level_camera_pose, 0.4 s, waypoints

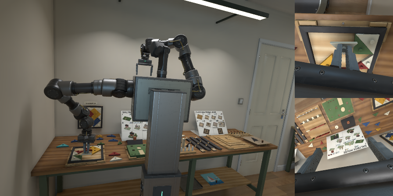R -30 -18 1298, 0 100 0, -98 0 -17, 110. L -394 560 1017, 0 100 0, -99 0 -10, 11. Base. Camera 1434, 1 14 99, 100 -8 0
R492495574500600500402500483110 L401640504500600500401500490011 B500500500

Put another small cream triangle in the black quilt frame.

R492495575 L403644502500600500401500490000
